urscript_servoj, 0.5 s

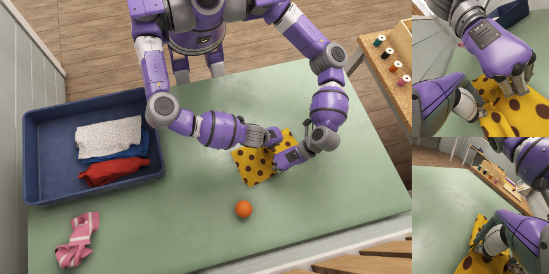R joints 110 9 -104 80 108 -42 -39, 460 143 40, 0 0 -100, -15 99 0, 0, tips 13 38 125, 23 51 126, 3 50 126, -13 47 122. L joints 88 42 -65 76 99 -66 -59, 558 158 40, 0 0 -100, -15 99 0, 0, tips 15 -36 124, 20 -50 126, 3 -48 125, -13 -47 122. Torso joints 407. Base. Camera 766 -184 1040, -36 10 -93, 25 97 1
servoj([1.9217, 0.1533, -1.8153, 1.3877, 1.8843, -0.7289, -0.6821]) # right
rq_move(255) # right
set_thumb([0.013, 0.038, 0.125]) # right
set_index([0.023, 0.051, 0.126]) # right
set_middle([0.003, 0.050, 0.126]) # right
set_ring([-0.013, 0.047, 0.122]) # right
servoj([1.5428, 0.7328, -1.1430, 1.3233, 1.7326, -1.1604, -1.0351]) # left
rq_move(255) # left
set_thumb([0.015, -0.036, 0.124]) # left
set_index([0.020, -0.050, 0.126]) # left
set_middle([0.003, -0.048, 0.125]) # left
set_ring([-0.013, -0.047, 0.122]) # left
set_torso([0.407])
set_base([0.000, 0.000, 0.0000])

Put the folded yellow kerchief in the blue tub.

servoj([1.9962, 0.1643, -1.8086, 1.4307, 1.9241, -0.7513, -0.6486]) # right
set_thumb([0.018, 0.068, 0.111]) # right
set_index([0.019, 0.035, 0.118]) # right
set_middle([0.005, 0.041, 0.121]) # right
servoj([1.6130, 0.7604, -1.1649, 1.3692, 1.7642, -1.1897, -0.9840]) # left
set_thumb([0.018, -0.066, 0.111]) # left
set_index([0.019, -0.031, 0.116]) # left
set_middle([0.005, -0.041, 0.121]) # left
set_ring([-0.013, -0.046, 0.122]) # left
set_torso([0.405])
set_base([0.000, 0.000, -0.0004])
